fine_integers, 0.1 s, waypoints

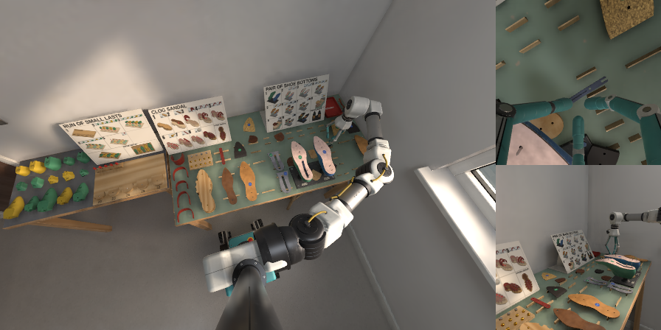R 492 -691 897, 0 3 -100, -88 -48 -2, 18, tips 0 -15 200, 13 8 200, -13 7 200. Base. Camera 54 -31 1879, 39 -11 -91, -29 -96 -1
49201,-69061,89673,-26800,15879,167,1782,0,-1543,19967,1348,771,19951,-1301,742,19957,0,0,0

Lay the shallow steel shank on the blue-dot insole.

49682,-68904,89763,-20028,23655,676,1771,0,-1508,19891,1383,782,19962,-1336,753,19968,3,-50,1
